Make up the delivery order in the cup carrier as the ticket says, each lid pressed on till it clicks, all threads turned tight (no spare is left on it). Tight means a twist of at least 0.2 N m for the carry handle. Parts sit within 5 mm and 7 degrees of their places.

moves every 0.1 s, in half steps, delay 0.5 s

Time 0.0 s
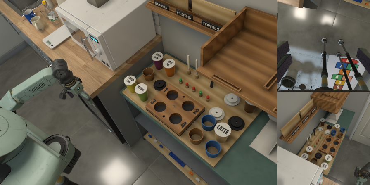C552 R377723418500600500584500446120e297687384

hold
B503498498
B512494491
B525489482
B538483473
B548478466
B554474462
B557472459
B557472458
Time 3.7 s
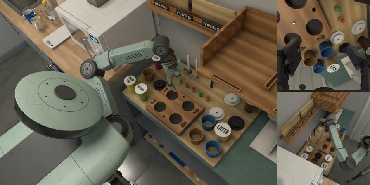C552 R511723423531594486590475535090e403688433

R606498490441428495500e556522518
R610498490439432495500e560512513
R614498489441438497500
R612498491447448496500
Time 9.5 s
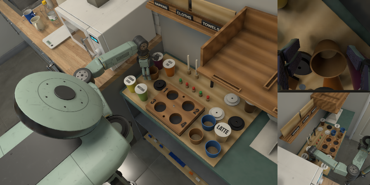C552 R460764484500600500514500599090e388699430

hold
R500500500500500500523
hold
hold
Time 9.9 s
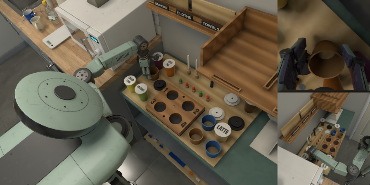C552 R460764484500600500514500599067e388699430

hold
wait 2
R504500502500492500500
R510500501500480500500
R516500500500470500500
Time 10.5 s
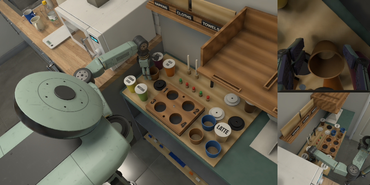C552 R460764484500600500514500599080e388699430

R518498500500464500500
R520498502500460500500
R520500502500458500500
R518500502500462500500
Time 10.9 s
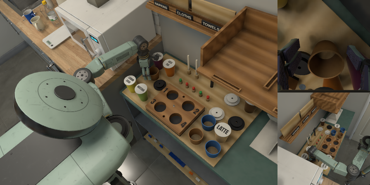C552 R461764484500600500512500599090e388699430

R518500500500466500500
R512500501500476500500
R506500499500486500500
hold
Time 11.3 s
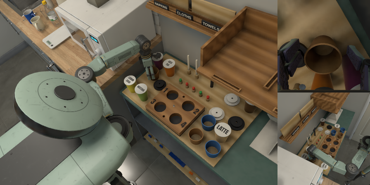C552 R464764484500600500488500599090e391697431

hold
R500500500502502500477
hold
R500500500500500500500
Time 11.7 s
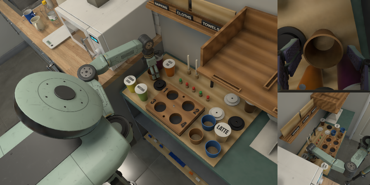C552 R468764484500600500464500593090e394696433

hold
hold
hold
hold
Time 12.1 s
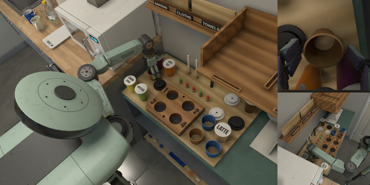C552 R468764484500600500463500593089e394696432

hold
R500494500
R502486498500502500500
R508468485500512500500
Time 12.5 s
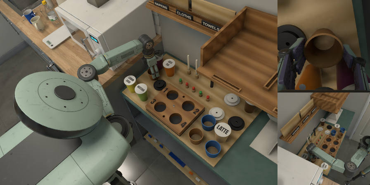C552 R468764484500600500463500593070e394696432

R518452468500526500500
R534450442500544500500e499486494
R545456420500558500500e498504500
R552466408500564502500e505508506
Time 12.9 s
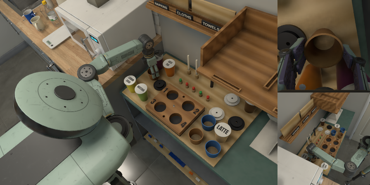C552 R468764484500600500463500593069e394696432

R554472403500566502500e513500507
R555478401498568500500e519494508
R555482401498566500500e527496511
R555486403498564500500e532496513
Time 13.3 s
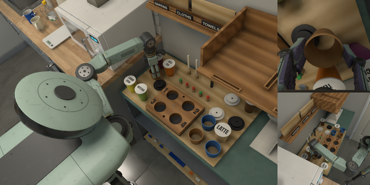C552 R473754476500600501485499599069e394692431

R550490410498560500500e534502514
R540500429498548500500
R527512453498532500500
R514520478498516500500
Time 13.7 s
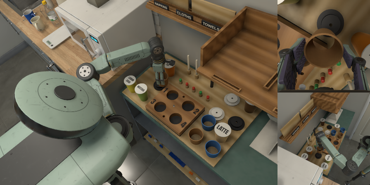C552 R484749456500600501532499595069e396693432

R503520494
R500512500
hold
hold
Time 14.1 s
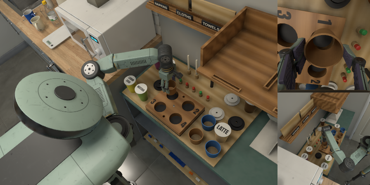C552 R493748439500600501565499576069e402692435

hold
R498516500
R498532500
R498546500
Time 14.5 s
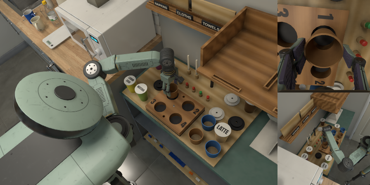C552 R494751437500600500568500573069e404694436

R500548500
R500538500
R500522500500500498521
R500508500
R500502500500500500500
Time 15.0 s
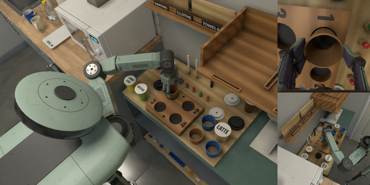C552 R494755437500600500568500573069e403696436

hold
hold
hold
hold
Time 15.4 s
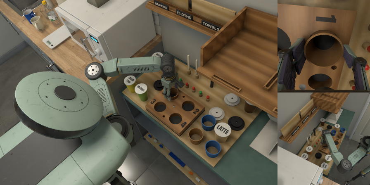C552 R494762437500600500568500573074e403699437

hold
R500482500
R502464496
R509460477500506500500
R521470455500512500500
R534478426500520500500
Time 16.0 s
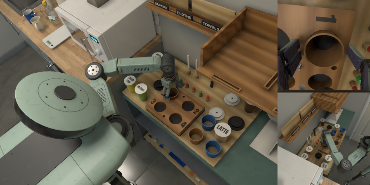C552 R494762437500600500568500573090e403699437

R544482407502524498500
R547484396502528498500
R549486396500528500500
R547488398500526500500
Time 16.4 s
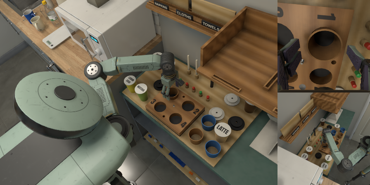C552 R494756436500600500569500572090e404697437

R547488396500526498500
R547488396500526498500e596514511
R547488398498526500500e606520508
R549490398498528500500
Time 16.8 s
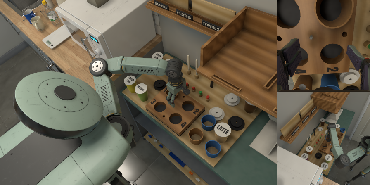C552 R502752418501600502580498560090e414693438

R551488398500528500500
R549486398498528500500
R549486400498528500500
R549488400498528500500e617520465
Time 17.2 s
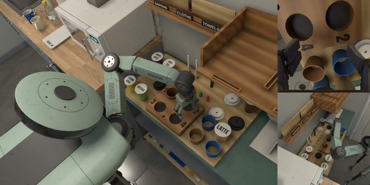C552 R512749396502600502590498544090e432691439

R550490404498526502500e616528459
R541498421498522502500
R530508442500516500500
R513514470
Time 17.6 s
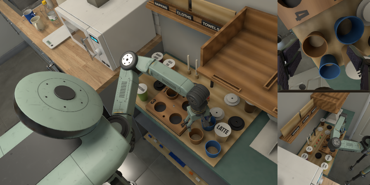C552 R522747375501600501597499525090e455689436

R505518489
R502512500498500498500
R500504502
hold
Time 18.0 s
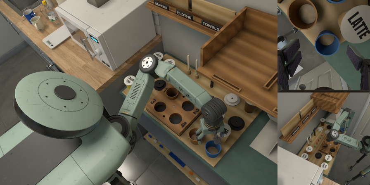C552 R531745356499600501600501507090e477692427

hold
R500518500
R500538500
R500554502
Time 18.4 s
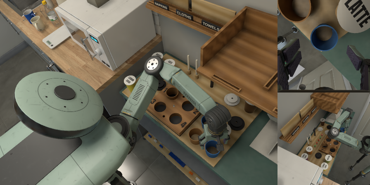C552 R533748352500600501600500504090e481693425

R502560502
R502556502
R500548500
R500526500
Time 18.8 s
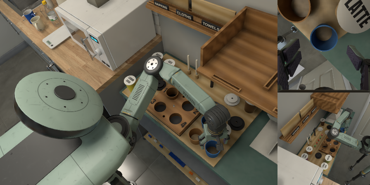C552 R533749352501600500600499503090e481694426

R500510500500500500500
hold
R500500500500500500477
hold
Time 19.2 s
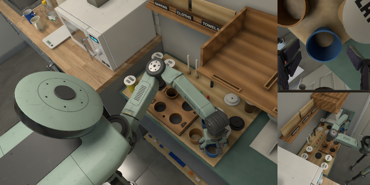C552 R533761352500600500600500503090e482699427

hold
hold
hold
hold
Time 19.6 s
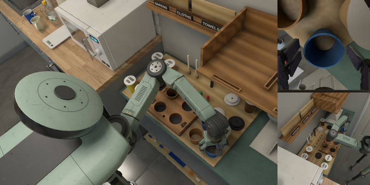C552 R533764352500600500600500503090e482700427

hold
hold
R500494500
R500484502
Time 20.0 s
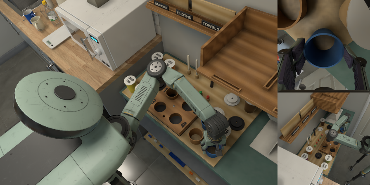C552 R533764352500600500600500503070e482700427

R494456505500504500500
R487432512500506498500
R477420527500510496500
R469428544499514494500
R463448567499514494500
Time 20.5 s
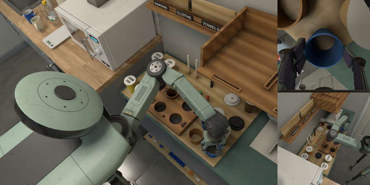C552 R533764352500600500600500503069e482700427

R460466587501512494500
R458488595503510494500
R459500601503508494500
R461508601504508496500
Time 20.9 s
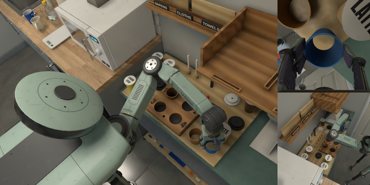C552 R531752355502600500600498499069e477695428

R465510603504508498500
R469510604502510502500
R478508605501510506500e424518509
R484506606501508510500e439490499
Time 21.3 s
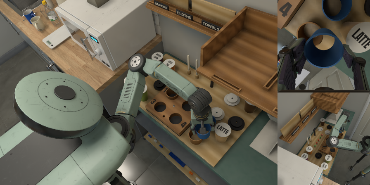C552 R523744371507600500599493490069e458696437

R487506602501508512500e457486497
R491510580499506512500e477482495
R496518555499504510500e487474493
R499520528e493480495
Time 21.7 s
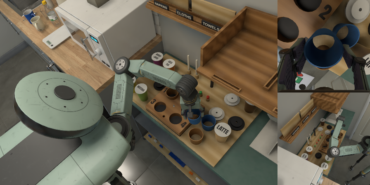C552 R516746392510600501598490484069e438704443

R501516508
R500512500502500500500
hold
R500500500
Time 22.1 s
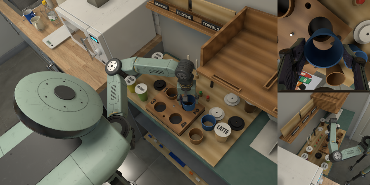C552 R513747412503600499598497478069e428703443

hold
hold
hold
R500516498
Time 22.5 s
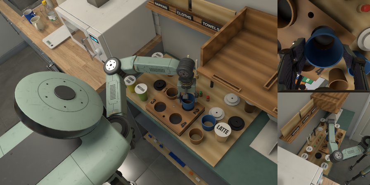C552 R513751416500600500597500477069e427701443

R500534498
R500548498
R500548500
R500536500
R498522500500500500521
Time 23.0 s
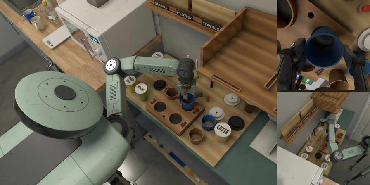C552 R513751416500600500597500477069e427701443

hold
R500502500
hold
hold
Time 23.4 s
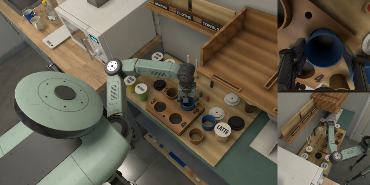C552 R513759416500600500597500477069e427705443

hold
hold
hold
R500482500
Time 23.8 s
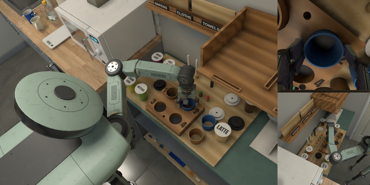C552 R513762416500600500597500477081e427706444

R502464498
R511460487500498498500
R525466471500496498500
R545472451500492496500
R557476435499488492500
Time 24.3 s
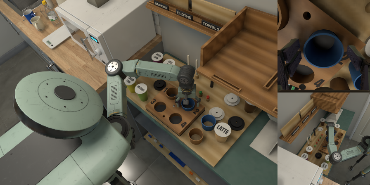C552 R513762416500600500597500477090e427706444

R562484429499490490500
R560490429499496490500
R553486432500508498500
R541478439501520506500
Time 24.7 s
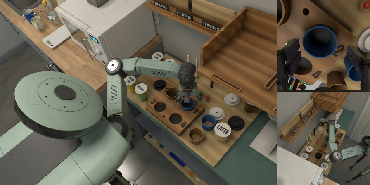C552 R515755413501600500598499479090e430703443

R531480450501524510500
R522492463501522510500
R512506481
R503514494500504502500
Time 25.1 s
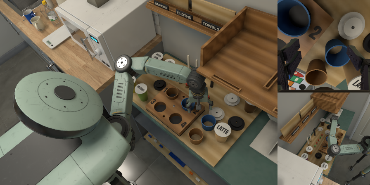C552 R527751399507600500599493485090e444699441

hold
hold
hold
R500516502
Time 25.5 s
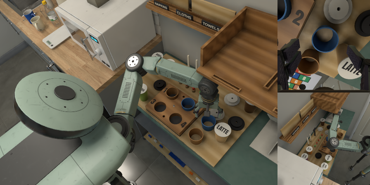C552 R534747388501600500596499471090e458696437

R500534502
R500552502
R500558502
R500554502
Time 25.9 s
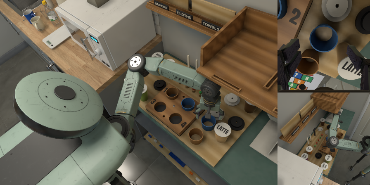C552 R535749387500600500595500469090e460696437

R500542500
R500524500
hold
hold
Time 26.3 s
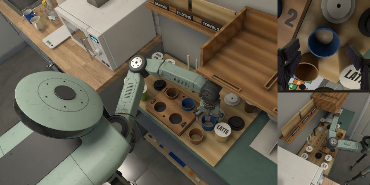C552 R535757387500600500595500469090e460699438

R500500500500500500477
hold
hold
hold
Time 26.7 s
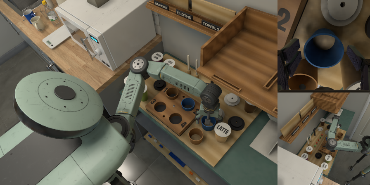C552 R535764387500600500595500469090e460703438

hold
hold
hold
hold
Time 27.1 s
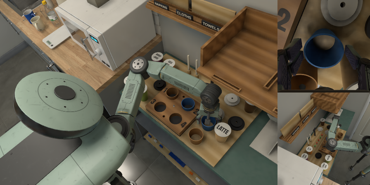C552 R535764387500600500595500469079e460703439

R500494500
R500486502500500498500
R497462512503500494500
R493442525507498491500
R478438535510496485500
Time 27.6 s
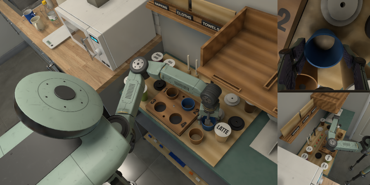C552 R535764387500600500595500469069e460703439

R458446537510496483500
R431454528509500487500
R409458516505504493500
R397468516500506500500
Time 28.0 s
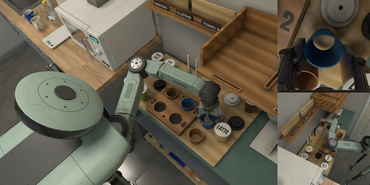C552 R535759389503600502595498469069e459702439

R394476524496506504500
R398484538493506511500
R399492550493506513500
R404502557493506513500
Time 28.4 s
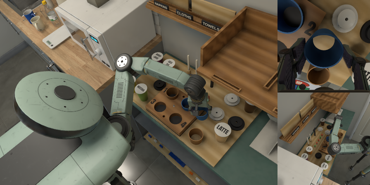C552 R524748396513599508595490470069e444696440

R402510559493506513500e388512470
R404514559493506513500e391500460
R412516556495506511500e398482449
R431522544497504508500e421492459
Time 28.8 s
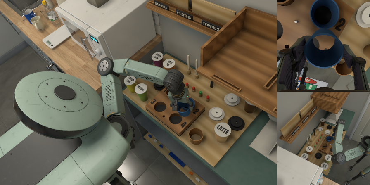C552 R503743402511599505594492466069e421698441

R451524532499502506500
R474524517
R491520507
R500512500
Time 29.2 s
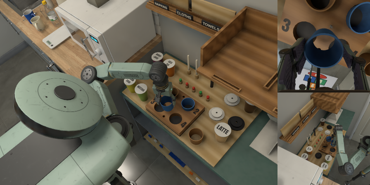C552 R483745414503600501593497462069e398702436

hold
hold
hold
R500516500
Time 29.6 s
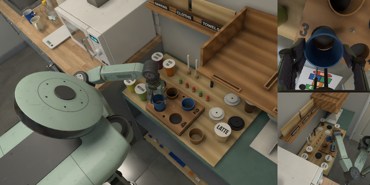C552 R474750420500600500592500461069e386703430

R498534498
R500546498
R500548500
R500536500
R500520500500500500521
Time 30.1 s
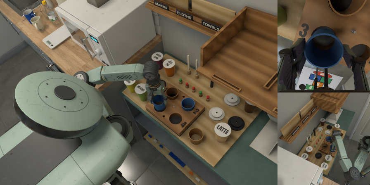C552 R474751420500600500592500461069e386703430

R500508500
hold
hold
hold
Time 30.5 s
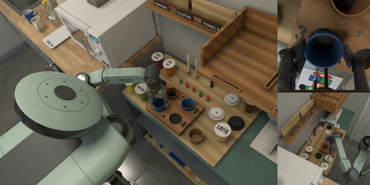C552 R474759420500600500592500461069e385707431

hold
hold
hold
R500482500
